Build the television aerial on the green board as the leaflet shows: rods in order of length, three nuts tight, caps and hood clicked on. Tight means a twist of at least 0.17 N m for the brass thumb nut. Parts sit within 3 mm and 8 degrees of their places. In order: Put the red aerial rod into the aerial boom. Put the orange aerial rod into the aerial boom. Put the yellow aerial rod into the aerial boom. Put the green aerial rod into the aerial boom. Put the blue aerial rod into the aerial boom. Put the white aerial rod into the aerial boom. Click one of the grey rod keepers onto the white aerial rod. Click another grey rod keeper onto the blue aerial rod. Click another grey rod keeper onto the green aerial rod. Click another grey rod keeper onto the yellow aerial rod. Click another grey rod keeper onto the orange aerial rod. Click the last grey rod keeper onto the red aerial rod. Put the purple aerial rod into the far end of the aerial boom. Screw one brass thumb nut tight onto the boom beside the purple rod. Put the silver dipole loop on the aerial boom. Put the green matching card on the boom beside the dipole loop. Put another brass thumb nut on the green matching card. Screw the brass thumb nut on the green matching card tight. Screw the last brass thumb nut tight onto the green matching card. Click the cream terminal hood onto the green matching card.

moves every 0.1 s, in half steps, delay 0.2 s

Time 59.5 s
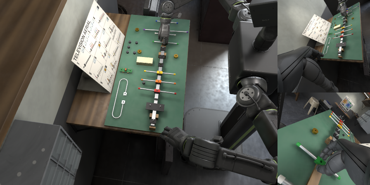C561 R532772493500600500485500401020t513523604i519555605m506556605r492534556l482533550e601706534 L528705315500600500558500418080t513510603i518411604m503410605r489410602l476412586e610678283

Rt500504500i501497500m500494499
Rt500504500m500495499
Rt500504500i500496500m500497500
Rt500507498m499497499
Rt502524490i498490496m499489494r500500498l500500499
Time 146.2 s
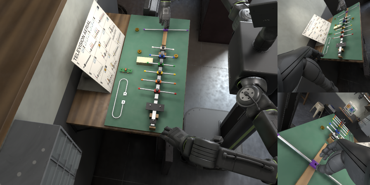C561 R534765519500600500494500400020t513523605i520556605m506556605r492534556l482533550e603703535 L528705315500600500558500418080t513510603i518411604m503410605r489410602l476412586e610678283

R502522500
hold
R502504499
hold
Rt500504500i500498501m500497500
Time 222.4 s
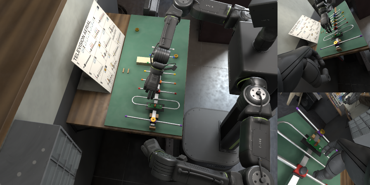C561 R508757400486599504470499405048t513508605i520569605m505570605r492534555l482533550e548697488 L508733314500600500537500407003t515472591i515449592m505463562r491466556l482467550e586701280

R484500628499518496500t499500500m500499500e551502578
R484500628499518496500t501515497i500491499m500490498r500500499l500500499
R482500627499520496500t500501500i500498500m500498500r500499500l500499500
R484500626499520496500r500500501
R484498626499518496500r500500501l500500501
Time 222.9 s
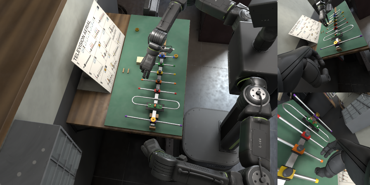C561 R504757428489599503456498410031t513518604i520562605m505562605r492534555l482533550e560698507 L508733314500600500537500407003t515472591i515449592m505463562r491466556l482467550e586701280

R484498626499518498500e552508547
R484498626499518498500e550504541
R482500625499520496500e544504533
R482500625499518496500e541506528
R482498625499518496500
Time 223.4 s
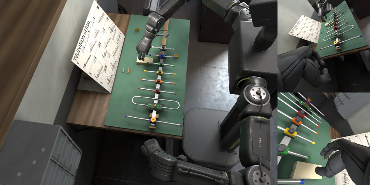C561 R500757457493600503443498418032t513517604i520562605m505562605r492534556l482533550e573700520 L508733314500600500537500407003t515472591i515449592m505463562r491466556l482467550e586701280

R484498626499518498500
R484498626499518498500
R484500626499518498500
R483502623499520496500
R483504621499520496500e500506500
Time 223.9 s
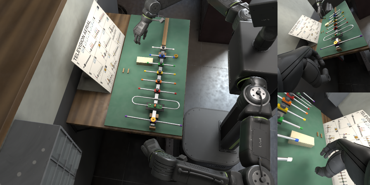C561 R496757486496600502432499427032t513517604i520562605m505562605r492534556l482533550e581702526 L508733314500600500537500407003t515472591i515449592m505463562r491466556l482467550e586701280

R485510614499518498500e493506496
R486514602499514498500
R490522586500514498500
R493528564500510498500
R494534542502508500500
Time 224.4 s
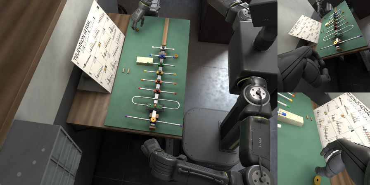C561 R492759513499600500422499437032t513517604i520562605m505562605r492534556l482533550e582705526 L508733314500600500537500407003t515472591i515449592m505463562r491466556l482467550e586701280

R497528520
R500514508
hold
R502500500500500500500
hold
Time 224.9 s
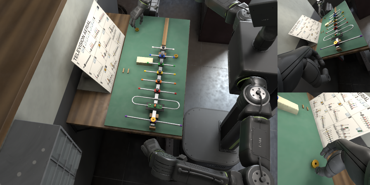C561 R490765522500600500419500441032t513517604i520562605m505562605r492534556l482533550e579708524 L508733314500600500537500407003t515472591i515449592m505463562r491466556l482467550e586701280

hold
R502498499
hold
R502502500
R500514500500498500500
R500528498500496500500
R500536498500494500500
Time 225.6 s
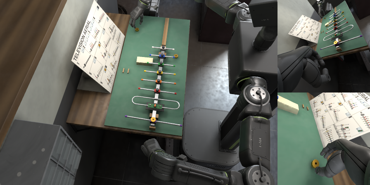C561 R490765522500600500419500441032t513517604i520562605m505562605r492534556l482533550e579709524 L508733314500600500537500407003t515472591i515449592m505463562r491466556l482467550e586701280

R500536500500494500500
R502528500
R502520499500496500500
hold
R502504500
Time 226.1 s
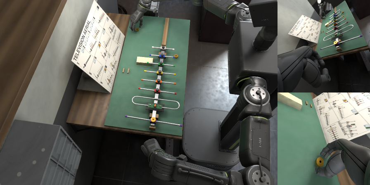C561 R490772522501600500421500438032t513517604i520562605m505562605r492534556l482533550e576713522 L508733314500600500537500407003t515472591i515449592m505463562r491466556l482467550e586701280

hold
Rt500504500i500497500m500497500
Rt500505500i500496500m500496500
Ri500496500m500496500
Rt500504500i500496500m500496500
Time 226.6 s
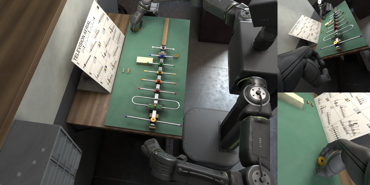C561 R490774522501600500422500437031t513518604i520561605m505562605r492534556l482533550e576713522 L508733314500600500537500407003t515472591i515449592m505463562r491466556l482467550e586701280

Rt500504500i500496500m500496500
Ri500496500m500496500
Rt501511497i499495499m500496498r500500499l500500499
Rt503528488i498487495m500488494r500500498l500500498
R504490499t505539478i497481492m499482491r500500497l501500498
R503464495500496502500t504536480l501500498
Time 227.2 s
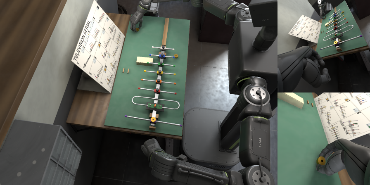C561 R490774522501600500422500437019t513523604i520555605m505555605r492534556l482533550e576713522 L508733314500600500537500407003t515472591i515449592m505463562r491466556l482467550e586701280

R505438481500488502500i498480492m499481491r500500498l501500498e502468507
R508426448500478500500t503530485i499482493m501483493r500500498
R514430417500472500500t501523490i499486495m503488495r500500498l500500498
R516450391500468500500t497516493i498495498r500500498l500500498
R517470379500468500500t496512495i499498499m503486494r500500498
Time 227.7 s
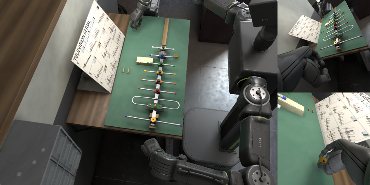C561 R490765518500600500426500432008t516531602i520548603m500556605r492534552l483533547e577709523 L508733314500600500537500407003t515472591i515449592m505463562r491466556l482467550e586701280

R518486373500466498500t498510496i499499500m501486494r500500498l500501498e482488490
R519494371499466498500t500508498i500502501m501487495r500501498
R519496371498466500500t501507498i500503501m501488495
R517498370498468500500r500501499l500501499
R516500372498468500500i500503501m500487495r500501499e462498470
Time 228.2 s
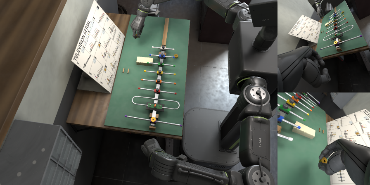C561 R493758492500600501446501416011t511530603i519547603m504559606r492534549l482534544e576705523 L508733314500600500537500407003t515472591i515449592m505463562r491466556l482467550e586701280

R517500370498468500500t502510497i500502501m499483493
R518500373498466500500t502514495i499500500m499481492
R518498373498466500500t502513495m500482492r499501499
R518498373498466500500t501511496i500502500m501485493e446502444
R518498373500468502500t500508498i500503501m501487495e448500440
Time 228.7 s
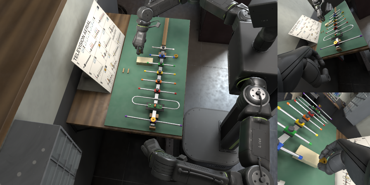C561 R497758462500600501469501405011t513529603i519548603m504558606r492535548l482535543e568705516 L508733314500600500537500407003t515472591i515449592m505463562r491466556l482467550e586702280

R518498373500468502500i500504502e448500434
R518498375500468500500t500510497i500503501m500485494e448502426
R518500375498468500500t500512496i500501500e448506418
R516498374498468500500t500508497i500502500m500490496
R518498375498468501500t500509497m500489496
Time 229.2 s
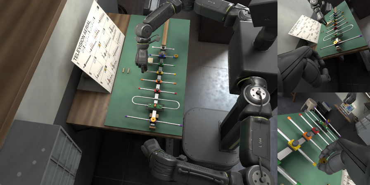C561 R500758432500600501495501400013t513528604i519549604m505557605r491536547l482535543e555705502 L508733314500600500537500407003t515472591i515449592m505463562r491466556l482467550e586702280

R518498375500468502500t500511496i500502501m499486494
R519498379500468502500t501515495i499499500m499484493e464506391
R517500387500470500500t501516494m500484492
R515500401500474500500t501517494i499497499m500483492
R514500417498480501500
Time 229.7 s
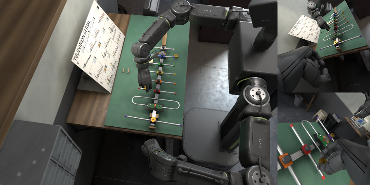C561 R503758403500600500521500402013t513528603i520549604m504557605r491536547l482535543e546707479 L508733314500600500537500407003t515472591i515449592m505463562r491466556l482467550e586702280

R511502435498486501500m500483493
R509504453500490502500t500516494i500499500m501484493
R507502473t499515495m501487495
Rt499514495
Rt498512496i499500500m500487495
